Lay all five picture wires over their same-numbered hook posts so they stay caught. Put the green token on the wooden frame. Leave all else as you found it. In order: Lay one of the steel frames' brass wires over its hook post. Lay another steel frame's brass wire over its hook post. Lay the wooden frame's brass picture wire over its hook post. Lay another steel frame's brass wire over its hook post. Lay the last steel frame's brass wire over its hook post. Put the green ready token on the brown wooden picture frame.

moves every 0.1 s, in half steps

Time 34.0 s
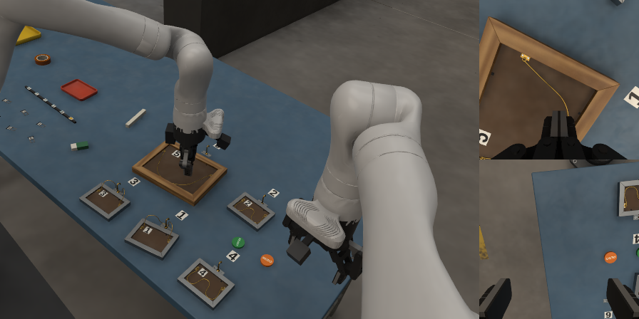C542 R551657352500600500428500570085e545575274 L490693439500600500491500400000e424577416

L492526487500490500500
L494524491500490500500
L495522497500492500500
L497518498500492500500
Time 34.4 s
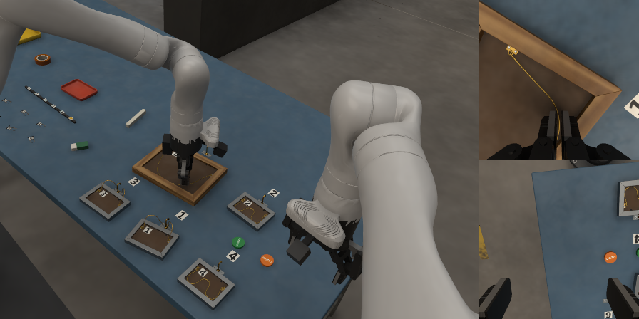C542 R551657352500600500428500570085e545575274 L489699437500600500499500400004e425578416

L500514500
L500510500
L498508499
hold
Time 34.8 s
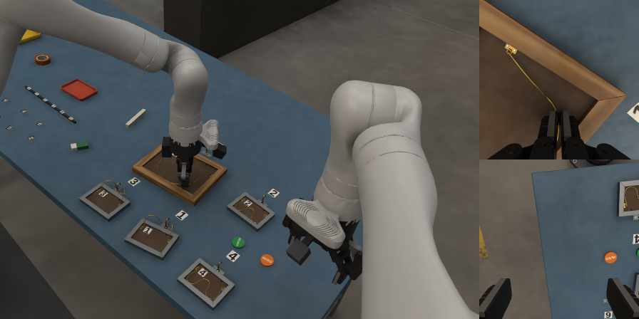C542 R551657352500600500428500570085e545575274 L489701437500600500502500400004e426578415

hold
L498508499500500500495
hold
hold
